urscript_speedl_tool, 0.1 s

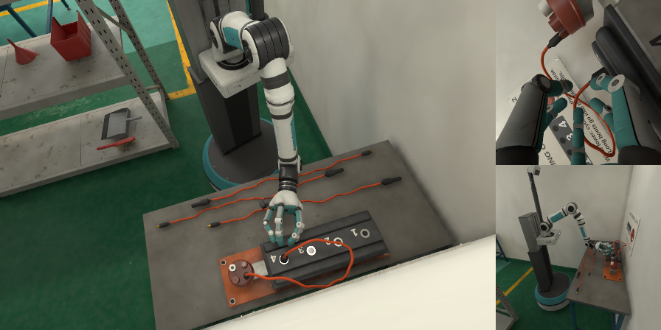R 30 856 173, -15 1 -99, 99 0 -15, 38, tips 0 -27 147, 35 -5 148, 16 22 147, -16 22 147, -25 -8 146. Base. Camera 1828, -8 89 45, 100 9 0

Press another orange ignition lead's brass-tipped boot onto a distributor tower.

speedl(in_tool([-0.032, -0.080, -0.131, 0.69, 0.46, 0.92]), a=5)
rq_move(189)
set_thumb([0.000, 0.000, 0.000])
set_index([-0.066, -0.017, -0.005])
set_middle([0.000, 0.000, 0.000])
set_ring([0.007, -0.013, 0.005])
set_little([0.000, 0.000, 0.000])
set_base([0.000, 0.000, 0.00])
